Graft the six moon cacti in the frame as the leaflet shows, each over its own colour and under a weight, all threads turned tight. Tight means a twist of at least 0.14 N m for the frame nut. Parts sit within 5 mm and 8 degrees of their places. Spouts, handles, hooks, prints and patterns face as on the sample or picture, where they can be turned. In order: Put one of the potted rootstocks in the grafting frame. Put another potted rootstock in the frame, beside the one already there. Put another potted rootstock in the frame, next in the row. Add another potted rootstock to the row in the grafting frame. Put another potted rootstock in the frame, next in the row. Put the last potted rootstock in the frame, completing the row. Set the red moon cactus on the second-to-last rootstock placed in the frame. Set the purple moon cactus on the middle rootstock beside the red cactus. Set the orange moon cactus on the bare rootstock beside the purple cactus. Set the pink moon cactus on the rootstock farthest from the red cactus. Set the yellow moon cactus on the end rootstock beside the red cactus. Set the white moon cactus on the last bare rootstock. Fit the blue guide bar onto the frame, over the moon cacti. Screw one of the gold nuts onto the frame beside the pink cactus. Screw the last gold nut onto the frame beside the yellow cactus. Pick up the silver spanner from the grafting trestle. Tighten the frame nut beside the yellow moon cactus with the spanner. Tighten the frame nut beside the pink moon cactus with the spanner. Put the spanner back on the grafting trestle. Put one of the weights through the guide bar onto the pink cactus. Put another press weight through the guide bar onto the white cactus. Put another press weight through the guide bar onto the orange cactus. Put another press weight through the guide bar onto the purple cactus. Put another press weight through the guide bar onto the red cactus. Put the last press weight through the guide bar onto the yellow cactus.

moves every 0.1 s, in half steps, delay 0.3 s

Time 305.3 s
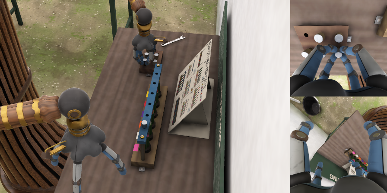C545 R449737411500600500517500598195t500390679i609500679m500609679r391500679e345679407 L493815635500600500557500418019t500519678i519500679m500481679r481500679e443708719

hold
L499478501
L499454499
L498430487
L498416468
L498426438
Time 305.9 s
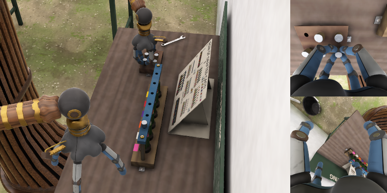C545 R449737411500600500517500598195t500390679i609500679m500609679r391500679e345679407 L493811635500600500557500418019t500519678i519500679m500481679r481500679e443705719

L501444412e555488445
L502456397e563496430
L502460394e564498421
L499460397
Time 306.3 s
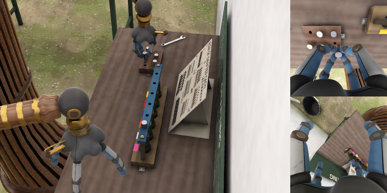C545 R449736411500600500517500598195t500390679i609500679m500609679r391500679e345679407 L493797627500600500557500418019t500519678i519500679m500481679r481500679e447698716

L497458398
L497458398
L500458398
L500458398
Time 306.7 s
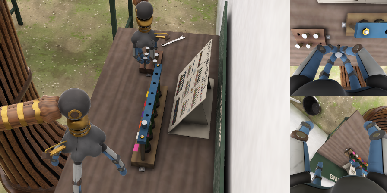C545 R450737411500600500517500598195t500390679i609500679m500609679r391500679e345679407 L494788604500600501557501418019t500519678i519500679m500481679r481500679e460697700

L502460397
L500460398
L500458398
L499460397
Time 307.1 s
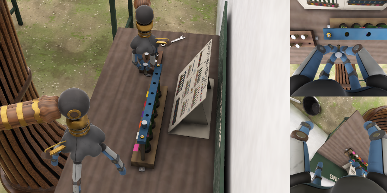C545 R449737411500600500517500598195t500390679i609500679m500609679r391500679e345679407 L494779581500600501557501418019t500519678i519500679m500481679r481500679e471693681

L499464397
L499472397e516498393
L500480392e510504391
L499488391
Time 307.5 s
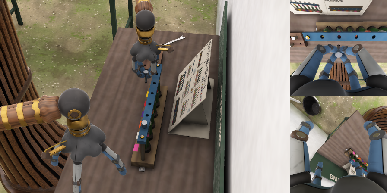C545 R449737411500600500517500598195t500390679i609500679m500609679r391500679e345679407 L495771557499600501557501418019t500519678i519500679m500481679r481500679e478689660

L500490392
L500494392
L500496398
L499502422
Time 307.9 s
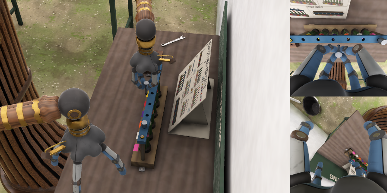C545 R449737411500600500517500598195t500390679i609500679m500609679r391500679e345679407 L495766533499600501557501418019t500519678i519500679m500481679r481500679e480688636

L499506449
L499506480
L499502499
hold
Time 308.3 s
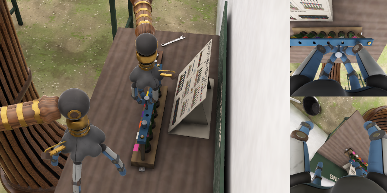C545 R449737411500600500517500598195t500390679i609500679m500609679r391500679e345679407 L495766511499600501557502418019t500519678i519500679m500481679r481500679e478689614

hold
L500510503
L500524503i488501493m499511494r512501493
L497534503
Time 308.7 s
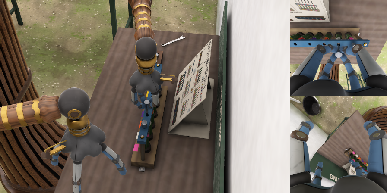C545 R449736411500600500517500598195t500390679i609500679m500609679r391500679e345679407 L495767508500600500557501418019t500519678i519500679m500481679r481500679e477689611

L497538503
L499538504
L499534504
L497518503
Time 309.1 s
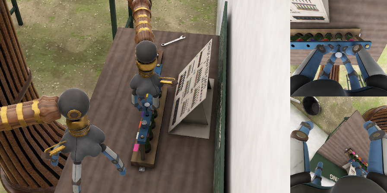C545 R449737411500600500517500598195t500390679i609500679m500609679r391500679e345679407 L495772508500600500557501418018t500519679i519500679m500481678r481501679e477692611

L499504501
hold
hold
Lt500494497i491501495m500507496r510500495
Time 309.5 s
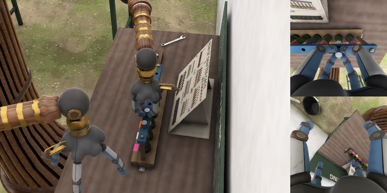C545 R449737411500600500517500598195t500390679i609500679m500609679r391500679e345679407 L495779508500600500557500418018t500519679i519500678m500481678r481501679e477695610

Lt500498499i497500499m500503499r503500499
Lt500501500i501500500m500499500r499500500
Lt500501500i501500500m500499500r499500500
Lt500502500i502500500m500498500r498500500
Lt500502500i502500500m500498500r498500500
Lt500506500i506500500m500494500r493500500
L497498503
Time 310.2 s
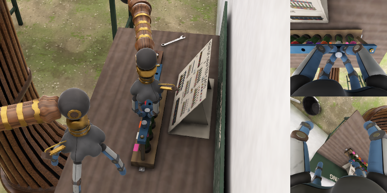C545 R449737411500600500517500598195t500390679i609500679m500609679r391500679e345679407 L496779508500600500557500418023t500522679i521500679m500479679r479501679e477696610

Lr496500500
Lr498499500
Lm500499500
hold
hold
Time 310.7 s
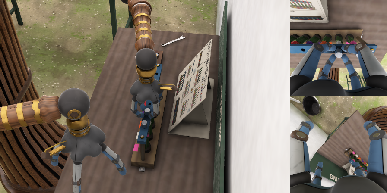C545 R449737411500600500517500598195t500390679i609500679m500609679r391500679e345679407 L496779508500600500557500418034t500527679i526500679m500474679r473501679e477696610

L499480507t500501500i501500500m500498500r499500500
L499460516
L498452540m500499500
L496460565i501500500
L498480592
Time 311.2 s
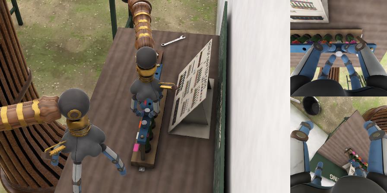C545 R449737411500600500517500598195t500390679i609500679m500609679r391500679e345679407 L496777509500600500557500418036t500527679i527500679m500472679r472500679e477695611

L498500606e511508590
L499512612
L500516610
L500514610
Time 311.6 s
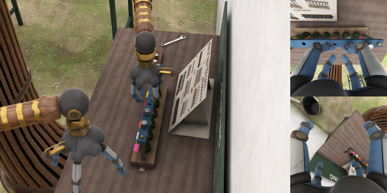C545 R449737411500600500517500598195t500390679i609500679m500609679r391500679e345679407 L495770524501600500557500418037t500528679i528500679m500472679r472500679e479690625

L497516610
L497514610
L499514609
L500516610
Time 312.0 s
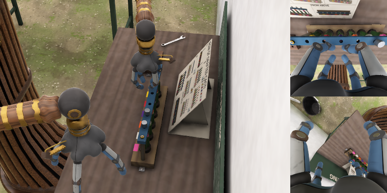C545 R449737411500600500517500598195t500390679i609500679m500609679r391500679e345679407 L496774548500600500557499418037t500528679i528500679m500472679r472500679e480691648

L499516612e470514593
L497516610
L499516609
L499520609
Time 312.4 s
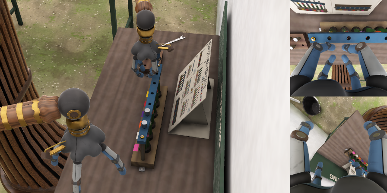C545 R449737411500600500517500598195t500390679i609500679m500609679r391500679e345679407 L496778572500600500557500418037t500528679i528500679m500472679r472500679e475692671

L500520608
L498526606
L498532606
L498538603
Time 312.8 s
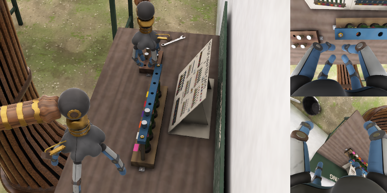C545 R449737411500600500517500598195t500390679i609500679m500609679r391500679e345679407 L495782595500600500557500418037t500528679i528500679m500472679r472500679e466693692

L498542603
L500542602e446522557
L498542603
L497544599
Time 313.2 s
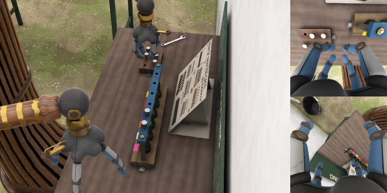C545 R449737411500600500517500598195t500390679i609500679m500609679r391500679e345679407 L495789618500600500557500418037t500528679i528500679m500472679r472500679e454695709

L498544592
L499538571
L498528545
L499514521
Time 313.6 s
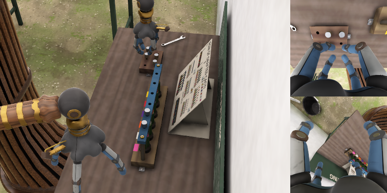C545 R449736411500600500517500598195t500390679i609500679m500609679r391500679e345679407 L495800642500600500557500418037t500528679i528500679m500472679r472500679e438699724

hold
L497498500
hold
hold
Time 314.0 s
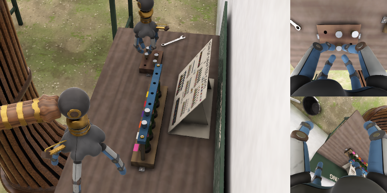C545 R449736411500600500517500598195t500390679i609500679m500609679r391500679e345679407 L495804648500600500557500418037t500528679i528500679m500472679r472500679e435701727

hold
L500520500
L501540501
L499546501
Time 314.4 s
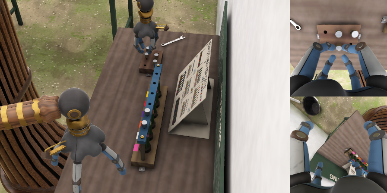C545 R449737411500600500517500598195t500390679i609500679m500609679r391500679e345679407 L495804648500600500557500418037t500528679i528500679m500472679r472500679e435700727

L499540501
L499524501
hold
hold
